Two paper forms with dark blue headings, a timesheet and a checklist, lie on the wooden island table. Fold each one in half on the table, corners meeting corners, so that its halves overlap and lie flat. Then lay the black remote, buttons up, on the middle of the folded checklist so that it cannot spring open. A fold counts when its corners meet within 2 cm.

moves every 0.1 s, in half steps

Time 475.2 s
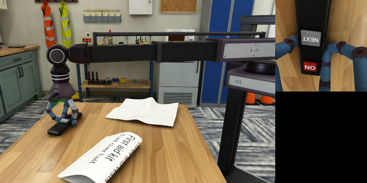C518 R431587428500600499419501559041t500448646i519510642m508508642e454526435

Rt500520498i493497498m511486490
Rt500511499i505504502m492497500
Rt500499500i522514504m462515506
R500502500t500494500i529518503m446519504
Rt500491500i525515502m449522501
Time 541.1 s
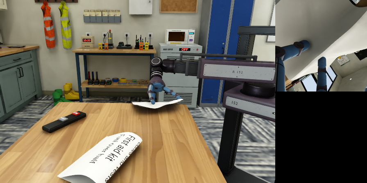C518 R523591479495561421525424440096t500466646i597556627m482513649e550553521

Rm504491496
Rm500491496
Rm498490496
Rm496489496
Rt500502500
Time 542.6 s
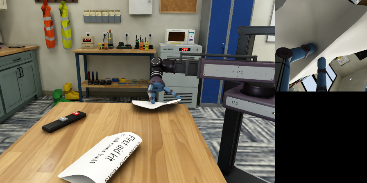C518 R523591480495561421525424440087t500479647i597556627m481512648e550553521

Rm499490496
R500502500m500489496
Rm502489496
Rm504489497
Rm506489497
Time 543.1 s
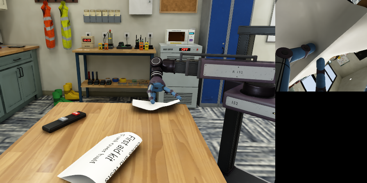C518 R523591480495561421525424440088t500479647i597556627m480510646e550553521

Rm506490499
Rm506491500
Rm506492500
Rm507492498
Rm507492496
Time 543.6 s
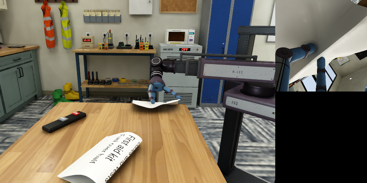C518 R523591480495561421525424440087t500479647i597556627m481511648e550553522

Rm507492495
Rm505493495
Rm504493496
Rm504493495
Rm505492496
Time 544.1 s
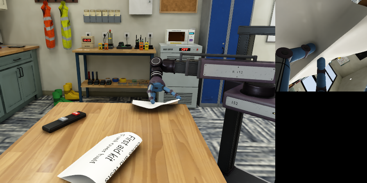C518 R523591480495561421525424440087t500479646i597556627m481511646e550553521

hold
Rm506491497
Rm507491498
Rm506491499
R500498500m505492500
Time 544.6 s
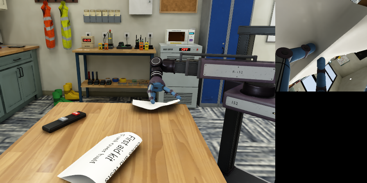C518 R523591480495561421525424440087t500479647i597556627m482511647e550553521

R501492498e499490497
R501488498m506491498e499486497
Rm505493497
Rm501500498
Rm498504499
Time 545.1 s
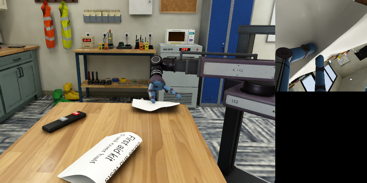C518 R523589480496561421524424439083t500479647i597556627m485505646e550551521

Rm497505500
Rm497504501
hold
Rm505497500
Rm506497500
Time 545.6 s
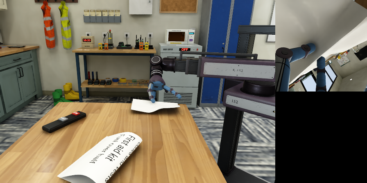C518 R523589480496561421524424439085t500479647i597556627m484509647e550551521

hold
hold
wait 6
R500502500
R500504500
R500506500
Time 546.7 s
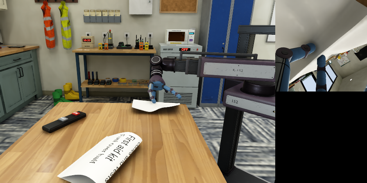C518 R523589480496562421524424439083t500479647i597556627m487508647e550552521

hold
hold
R501502498m502498500
Rm502496499
Rm503495499
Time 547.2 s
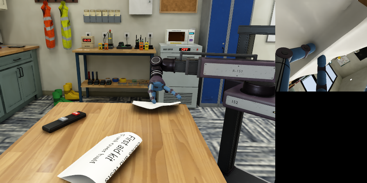C518 R523590480495561421524424440083t500479647i597556627m487509647e550552521

Rm504493498
Rt500498500m505491497
Rt500485500m506490496
Rt500477504m506489495
Rt500477503m507488494
